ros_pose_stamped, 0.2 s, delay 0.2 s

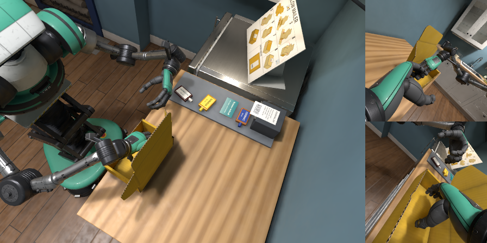R 563 -9 907, 13 1 -99, 6 100 2, 82, tips 15 0 125, 21 97 125, 4 98 125, -13 97 121, -28 98 106. L 504 154 1017, -51 -79 -36, -83 55 -4, 59, tips 15 -10 124, 21 -83 125, 4 -84 126, -13 -85 122, -27 -87 109. Base. Camera 815 -237 1724, -17 45 -87, 88 46 6
right_pose: {position: {x: 0.5625, y: -0.0091, z: 0.9071}, orientation: {x: 0.030, y: 0.997, z: 0.006, w: 0.066}}
right_gripper: {position: 0.0822}
right_thumb: {thumb_x: 0.0154, thumb_y: -0.0001, thumb_z: 0.1251}
right_index: {index_x: 0.0208, index_y: 0.0967, index_z: 0.1255}
right_middle: {middle_x: 0.0040, middle_y: 0.0976, middle_z: 0.1251}
right_ring: {ring_x: -0.0127, ring_y: 0.0971, ring_z: 0.1214}
right_little: {little_x: -0.0278, little_y: 0.0976, little_z: 0.1059}
left_pose: {position: {x: 0.5044, y: 0.1537, z: 1.0171}, orientation: {x: 0.381, y: -0.730, z: 0.282, w: 0.493}}
left_gripper: {position: 0.0590}
left_thumb: {thumb_x: 0.0149, thumb_y: -0.0097, thumb_z: 0.1244}
left_index: {index_x: 0.0209, index_y: -0.0834, index_z: 0.1255}
left_middle: {middle_x: 0.0044, middle_y: -0.0839, middle_z: 0.1257}
left_ring: {ring_x: -0.0128, ring_y: -0.0847, ring_z: 0.1218}
left_little: {little_x: -0.0272, little_y: -0.0865, little_z: 0.1093}
base: {forward: 0.0000, left: 0.0000, turn_left: 0.000}

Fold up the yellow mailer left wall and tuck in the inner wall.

right_pose: {position: {x: 0.5429, y: -0.0494, z: 0.9670}, orientation: {x: 0.102, y: 0.995, z: 0.016, w: -0.009}}
right_gripper: {position: 0.0742}
right_thumb: {thumb_x: 0.0151, thumb_y: 0.0048, thumb_z: 0.1246}
right_index: {index_x: 0.0208, index_y: 0.0928, index_z: 0.1250}
right_middle: {middle_x: 0.0040, middle_y: 0.0921, middle_z: 0.1251}
right_ring: {ring_x: -0.0126, ring_y: 0.0923, ring_z: 0.1214}
right_little: {little_x: -0.0278, little_y: 0.0944, little_z: 0.1075}
left_pose: {position: {x: 0.4837, y: 0.1245, z: 1.0175}, orientation: {x: 0.324, y: -0.858, z: 0.176, w: 0.359}}
left_gripper: {position: 0.0636}
left_thumb: {thumb_x: 0.0149, thumb_y: -0.0077, thumb_z: 0.1244}
left_index: {index_x: 0.0209, index_y: -0.0865, index_z: 0.1255}
left_middle: {middle_x: 0.0044, middle_y: -0.0860, middle_z: 0.1257}
left_ring: {ring_x: -0.0128, ring_y: -0.0867, ring_z: 0.1218}
left_little: {little_x: -0.0272, little_y: -0.0886, little_z: 0.1093}
base: {forward: -0.0002, left: 0.0000, turn_left: 0.000}
